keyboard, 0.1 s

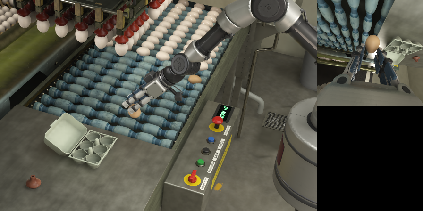R -9 1046 1494, -62 76 20, -31 -1 -95, 36. Camera 1177, 4 58 82, 100 -8 0

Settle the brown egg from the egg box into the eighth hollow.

> d12 f5 w21 k1 l2 x2
